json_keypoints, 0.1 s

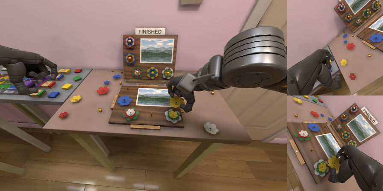R 492 -95 900, 0 -1 -100, 89 45 0, 24, tips 17 19 106, 16 74 107, 6 43 71, -10 40 63, -21 40 57. L 483 330 972, 0 0 -100, -99 11 0, 33, tips 16 -13 110, 16 -80 111, 6 -44 74, -10 -40 66, -21 -39 59. Base. Head 3 26. Camera 239 5 1169, 73 5 -68, 5 -100 -1
{"right": {"points": [491.3, -94.5, 1020.1, 471.8, -105.3, 900.1, 511.2, -85.5, 900.1], "thumb": [16.7, 19.3, 106.3], "index": [16.5, 73.5, 107.4], "middle": [6.0, 43.4, 71.1], "ring": [-9.6, 40.3, 63.1], "little": [-20.9, 39.9, 57.3]}, "left": {"points": [484.1, 330.4, 1092.0, 456.9, 333.0, 972.1, 510.0, 327.0, 971.9], "thumb": [15.6, -13.5, 109.8], "index": [15.6, -80.0, 111.0], "middle": [6.1, -43.8, 73.9], "ring": [-9.7, -40.4, 65.9], "little": [-21.0, -38.9, 59.5]}, "base": [0.0, 0.0, 0.000], "head": [0.051, 0.449]}

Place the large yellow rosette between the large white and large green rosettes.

{"right": {"points": [478.2, -51.8, 1022.1, 459.8, -63.2, 902.1, 496.9, -40.3, 902.1], "thumb": [15.9, 19.5, 106.2], "index": [16.2, 72.8, 107.1], "middle": [6.0, 43.5, 71.3], "ring": [-9.6, 40.4, 64.0], "little": [-20.7, 39.4, 58.0]}, "left": {"points": [484.0, 330.7, 1092.0, 456.8, 333.2, 972.1, 510.0, 327.1, 971.9], "thumb": [15.5, -13.4, 109.8], "index": [15.7, -80.1, 111.1], "middle": [6.1, -43.8, 74.0], "ring": [-9.8, -40.6, 66.1], "little": [-20.7, -39.0, 59.5]}, "base": [0.0, -0.1, 0.000], "head": [0.053, 0.449]}
